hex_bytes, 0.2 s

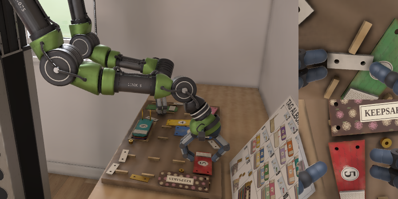R 170 509 781, 1 100 -5, -98 2 20, 51, tips 0 -34 131, 12 33 133, -12 33 133. L 53 555 1250, 1 100 7, -16 -7 98, 50, tips 0 34 131, 12 -33 132, -12 -33 132. Base. Camera 583, 0 37 93, 100 -1 0

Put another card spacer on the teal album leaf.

8008008008008008009A08008008008008008008008008008047FF80B800800800996800800800800800800800800800800800800
